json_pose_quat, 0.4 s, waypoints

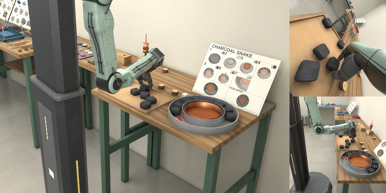R 517 213 36, 34 4 -94, -12 99 0, 25, tips 20 25 149, 20 86 150, 8 53 86, -13 48 76. Base. Camera -647 -1196 836, 57 70 -43, 78 -63 3
{"arm": {"position": [0.517, 0.213, 0.036], "rotation": [0.175, -0.057, 0.983, 0.011], "gripper": 0.025, "thumb": [0.020, 0.025, 0.149], "index": [0.020, 0.086, 0.150], "middle": [0.008, 0.053, 0.086], "ring": [-0.013, 0.048, 0.076]}, "base": [0.000, 0.000, 0.000]}

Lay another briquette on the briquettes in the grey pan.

{"arm": {"position": [0.525, 0.191, 0.086], "rotation": [0.176, -0.053, 0.983, 0.010], "gripper": 0.011, "thumb": [0.020, 0.041, 0.146], "index": [0.022, 0.071, 0.147], "middle": [0.008, 0.053, 0.080], "ring": [-0.013, 0.050, 0.071]}}
